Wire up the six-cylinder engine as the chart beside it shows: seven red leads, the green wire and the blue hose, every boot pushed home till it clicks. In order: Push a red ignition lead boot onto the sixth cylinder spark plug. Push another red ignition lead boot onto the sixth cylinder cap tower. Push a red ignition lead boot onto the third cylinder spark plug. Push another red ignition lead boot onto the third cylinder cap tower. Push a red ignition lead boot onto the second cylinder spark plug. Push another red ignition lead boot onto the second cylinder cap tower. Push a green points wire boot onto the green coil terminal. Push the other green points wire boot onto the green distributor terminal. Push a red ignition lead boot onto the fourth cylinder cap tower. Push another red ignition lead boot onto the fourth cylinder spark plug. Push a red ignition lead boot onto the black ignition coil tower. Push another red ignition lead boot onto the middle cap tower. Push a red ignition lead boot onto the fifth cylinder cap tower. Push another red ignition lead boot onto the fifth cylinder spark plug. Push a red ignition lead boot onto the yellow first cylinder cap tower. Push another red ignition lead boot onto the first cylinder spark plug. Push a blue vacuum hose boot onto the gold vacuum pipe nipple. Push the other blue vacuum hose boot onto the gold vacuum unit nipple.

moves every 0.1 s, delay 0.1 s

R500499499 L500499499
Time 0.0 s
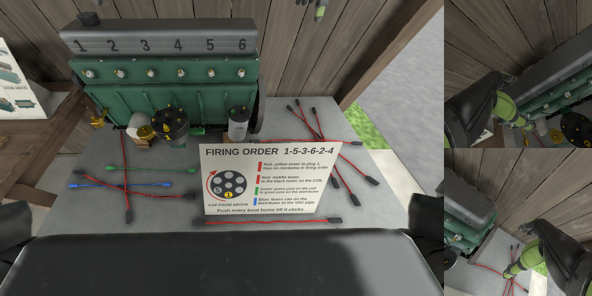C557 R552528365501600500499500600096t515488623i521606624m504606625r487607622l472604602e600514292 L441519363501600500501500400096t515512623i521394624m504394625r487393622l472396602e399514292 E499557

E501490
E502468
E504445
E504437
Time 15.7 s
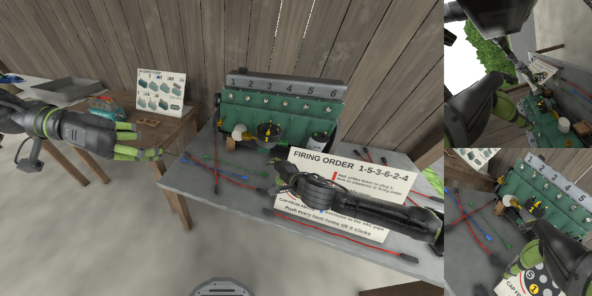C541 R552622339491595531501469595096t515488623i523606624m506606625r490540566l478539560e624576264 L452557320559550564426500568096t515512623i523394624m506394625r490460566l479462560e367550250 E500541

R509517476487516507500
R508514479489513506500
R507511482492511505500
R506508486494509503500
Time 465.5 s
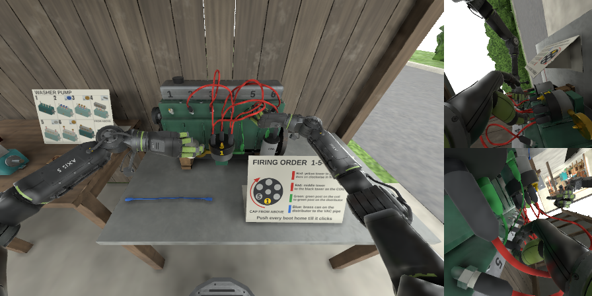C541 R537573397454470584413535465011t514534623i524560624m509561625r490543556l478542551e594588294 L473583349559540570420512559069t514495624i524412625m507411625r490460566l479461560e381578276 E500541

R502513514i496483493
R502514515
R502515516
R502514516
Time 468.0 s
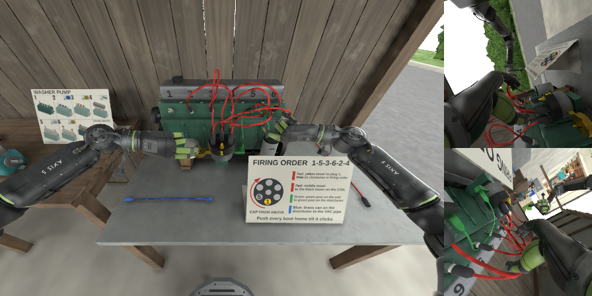C541 R549570365453483587414533460069t516504624i523588625m506589625r490542564l478539557e619584267 L469579343558542570421511560069t514495624i524412625m507411625r490460566l479461560e377575271 E500541

R502486456483496497500t499501500l501500502 L484480477500502503500
R501486457483496496500r500499501 L485480478500502503500
R500486458482496496500t500502500 L486480479499503504500
R499487459482496497500r500499501 L486480479500503504500
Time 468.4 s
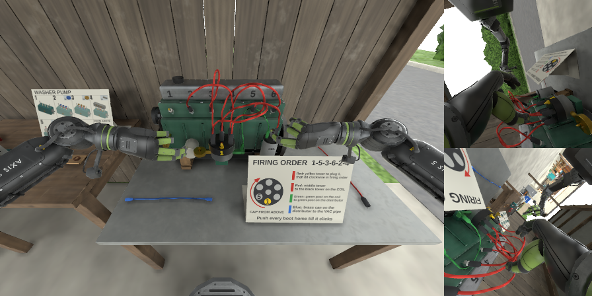C541 R550565347448508585418524448069t515504624i523588625m506589625r490541565l479539559e628570257 L463571334558545568422507563069t514495624i524412625m507411625r490460566l479461560e372569264 E500541

R499487459482496497500 L486479479500502503500
R498486460483496497500 L486480480500502503500
R498486463483496497500 L487481481500502504500
R498489470483496497500 L488483483500502503500
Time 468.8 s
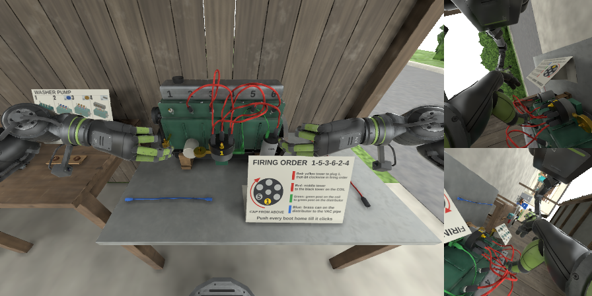C541 R549561329445532577422512439069t515505624i523588625m506589625r490540566l479539559e631561249 L456563326558548566424503565069t514495624i524412625m507411625r490460566l479461560e369563258 E500541

R498491476485497498500 L489485487500502503500
R498494484488498499500 L493490491
R499496491492498499500 L496494495500501501500
R499498496496498499500 L498497497
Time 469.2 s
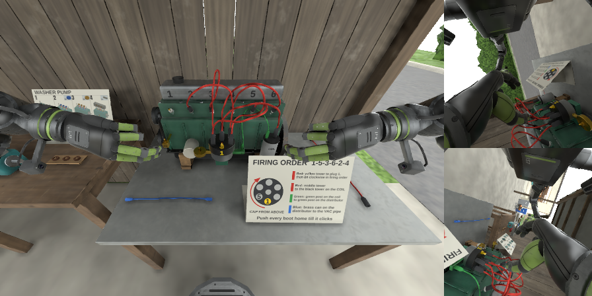C541 R548558320443549567424501435069t515505624i523588625m506589625r490540566l479539559e632559249 L453558321558550565426500567069t514495624i524412625m507411625r490460566l479461560e367559254 E500541

hold
R500499500
hold
hold
B500497500
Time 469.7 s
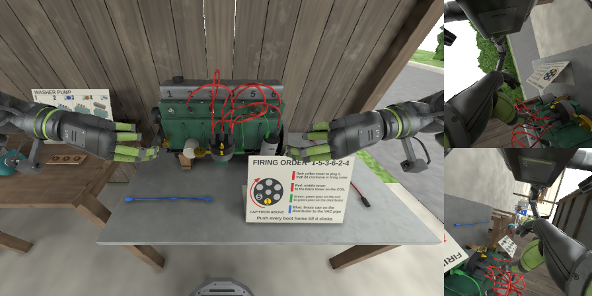C541 R548558319443550565425500434069t515505624i523588625m506589625r490540566l479539559e631559250 L452557320558550564426500567069t514495624i524412625m507411625r490460566l479461560e367559253 E500541

B500491500
B500483500
B500476500
B501471500
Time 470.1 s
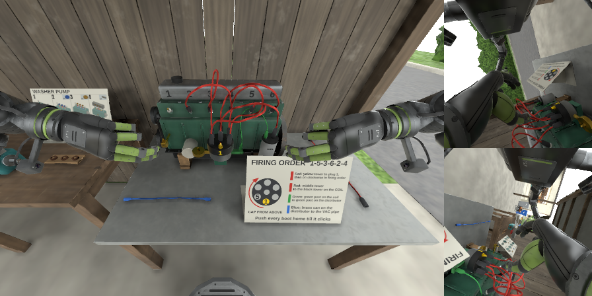C541 R548558319443550565425501434069t515505624i523588625m506589625r490540566l479539559e633559250 L453558320558550564426500567069t514495624i524412625m507411625r490460566l479461560e369559253 E500541

B501465500
B501459500
B501454500
B501449500
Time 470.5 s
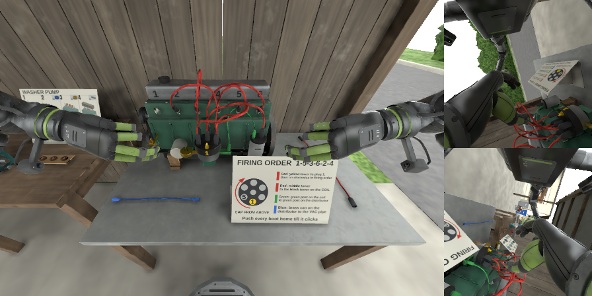C541 R548558319443550565425501434069t515505624i523588625m506589625r490540566l479539559e632559250 L452557320558550564426500567069t514495624i524412625m507411625r490460566l479461560e368559253 E500541

B501445500
B501442500
B501439500
B501436500
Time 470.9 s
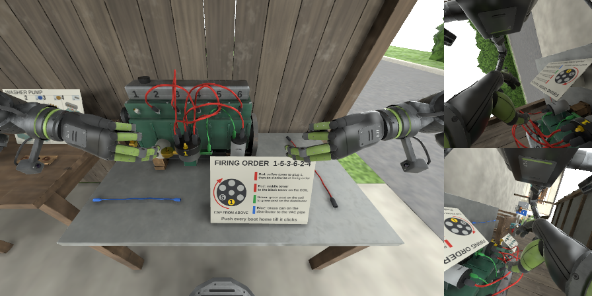C541 R548558319443550565425501434069t515505624i523588625m506589625r490540566l479539559e631559250 L452557320558550564426500567069t514495624i524412625m507411625r490460566l479461560e367559253 E500541

B501434500
B501434500
B501432500
B501434500
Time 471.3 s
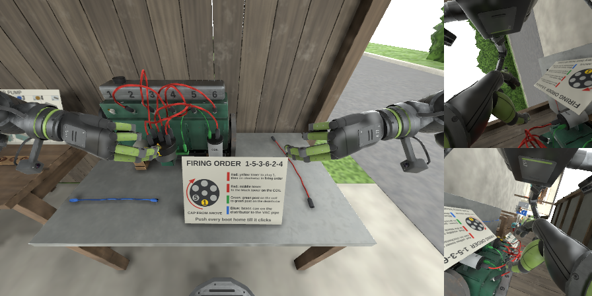C541 R548558319443550565425501434069t515505624i523588625m506589625r490540566l479539559e631559251 L452557320558550564426500567069t514495624i524412625m507411625r490460566l479461560e367559253 E500541

B501435500
B501437500
B501439500
B501442500
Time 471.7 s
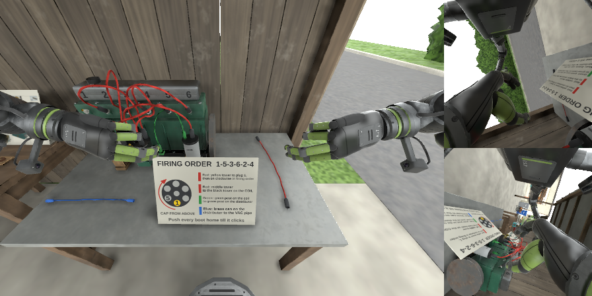C541 R548558319443550565425500434069t515505624i523588625m506589625r490540566l479539559e631559251 L452557320558550564426500567069t514495624i524412625m507411625r490460566l479461560e367559253 E500541

B501446500
B501451500
B501456500
B500461500
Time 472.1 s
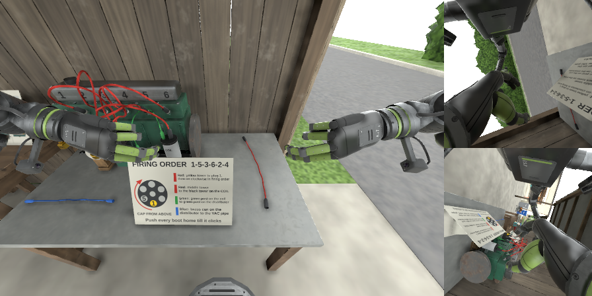C541 R548558319443550565425500434069t515505624i523588625m506589625r490540566l479539559e630559251 L452557320558550564426500567069t514495624i524412625m507411625r490460566l479461560e366559253 E500541

B500466500
B501472500
B501479500
B500486500
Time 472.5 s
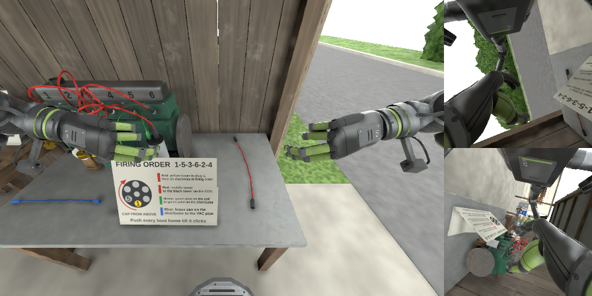C541 R548558319443550565425500434069t515505624i523588625m506589625r490540566l479539559e630559251 L452557320558550564426500567069t514495624i524412625m507411625r490460566l479461560e366559253 E500541

B500493500
hold
hold
hold
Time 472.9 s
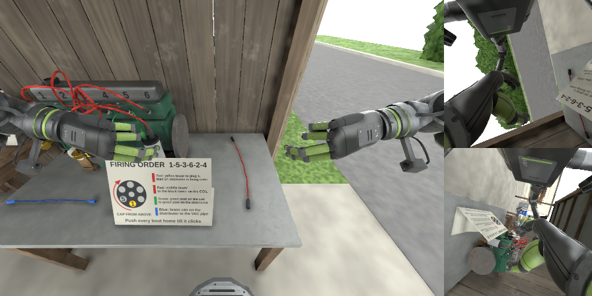C541 R547558319443550565425500434069t515505624i523588625m506589625r490540566l479539559e630559251 L452557320558550564426500567069t514495624i524412625m507411625r490460566l479461560e366559253 E500541

hold
hold
R500504500496502499500t500513500i500487500m500488500
R498509502492505498500
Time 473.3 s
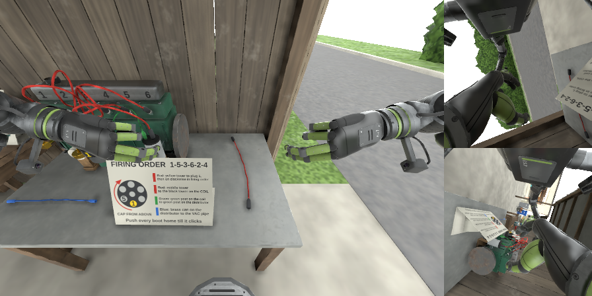C541 R548558319443550565425500434069t515505624i523588625m506589625r490540566l479539559e631559250 L452557320558550564426500567069t514495624i524412625m507411625r490460566l479461560e367559253 E500541

R496516504488507497500t500512500i500488500m500488500
R496522505485508496500t500509500m500495500
R496528507485509496500t500502500i500495500m500495500
R496532509485509496500t500502500m500495500
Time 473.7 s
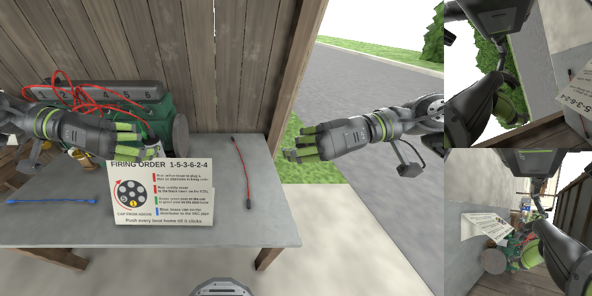C541 R547565321451563560419493442040t515519624i523574625m506575625r490540566l479539559e630561254 L452557320558550564426500567069t514495624i524412625m507411625r490460566l479461560e367559253 E500541

R495535509485509496500t500499500i501500500m500499500
R494537510484509495500t500509498i500496499m500497499r500500499l500500499
R494538511485509495500t500503500i500499500m500499500r499500500l500500501
R494539512485509496500t500507499i499496499m500496499r500500499l500500499
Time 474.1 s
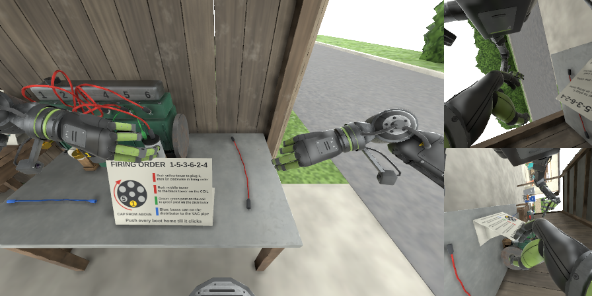C541 R545581325463579549411486456034t515522624i524571625m506572625r490540566l479539559e628564259 L452557320558550564426500567069t514495624i524412625m507411625r490460566l479461560e367559253 E500541

R494541512485509496500t500497501i500501501m500501501r500500501l500500501
R493542513485509495500t500498501m500501501
R493543514485509495500
R493543514486510495500
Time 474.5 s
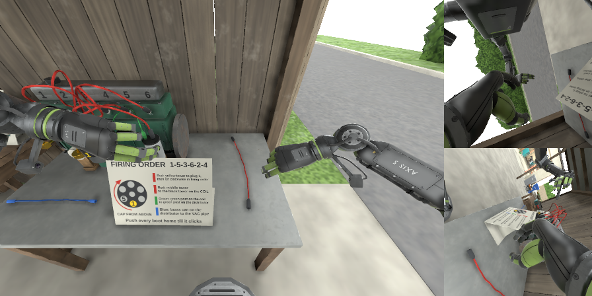C541 R543600330474590534406483472031t515524624i524570626m506570625r490540566l479539560e624570267 L452557320558550564426500567069t514495624i524412625m507411625r490460566l479461560e367559253 E500541

R493545515486510496500
R494544515486509496500r500500499
R494545515486509495500
R493545515486510495500
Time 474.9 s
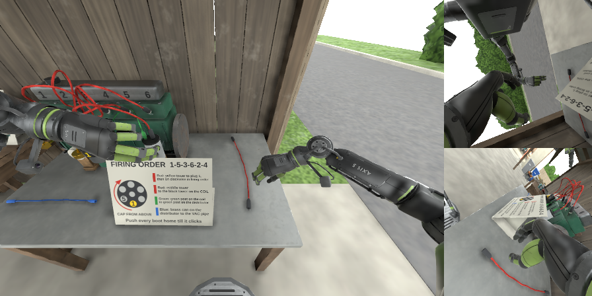C541 R541620336483597516402485489032t515523625i524570626m506571626r490540567l479539560e617577276 L452557320558550564426500567069t514495624i524412625m507411625r490460566l479461560e367559253 E500541

R493545514486510496500
R494546513486510496500
R495544511487510496500
R496540509488509496500
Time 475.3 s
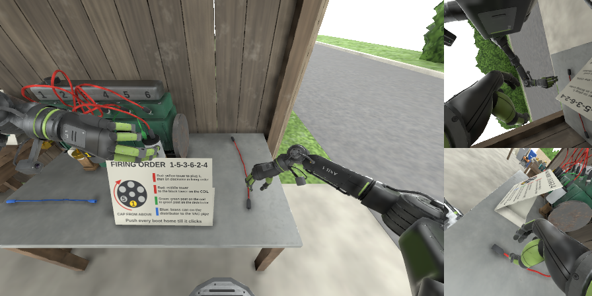C541 R538641342490599495401491507032t515523625i524570626m506571626r490540566l479539560e607584284 L452557320558550564426500567069t514495624i524412625m507411625r490460566l479461560e367559253 E500541

R497531506491507497500
R498522502494505498500
R500511500
hold
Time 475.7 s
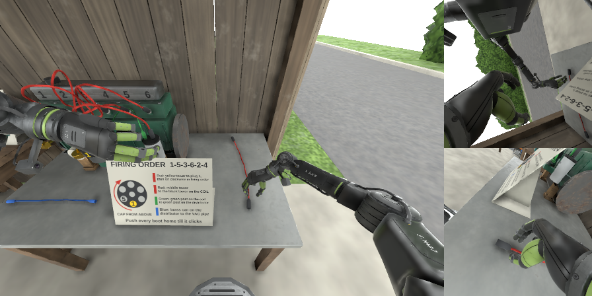C541 R537655344493598481402497518032t515523625i524570626m506571626r490540566l479539560e598590289 L452557320558550564426500567069t514495624i524412625m507411625r490460566l479461560e367559252 E500541

hold
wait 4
R501499500
hold
hold
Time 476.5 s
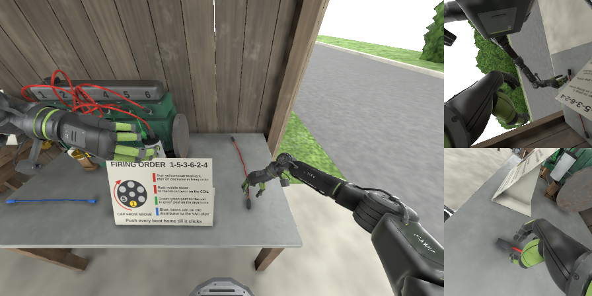C541 R537656344494598481402497519032t515523625i524570626m506571626r490540566l479539560e598590289 L452557320558550564426500567069t514495624i524412625m507411625r490460566l479461560e367559252 E500541

hold
R496506492500498500500
R491513486500497500500
R492515485500496500500
R495513489500496500500
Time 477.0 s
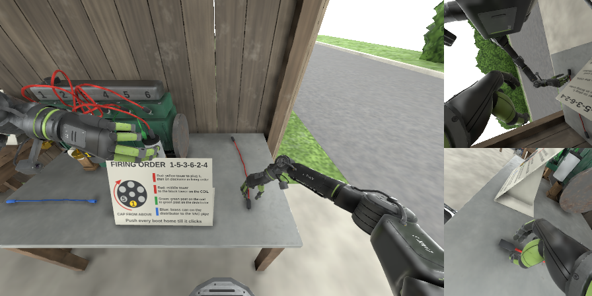C541 R535659342494598481401497517032t515523625i524570626m506571626r490540566l479539560e597591288 L452557320558550564426500567069t514495624i524412625m507411625r490460566l479461560e367559252 E500541

R497511493500497500500
R499509495
hold
R501501499
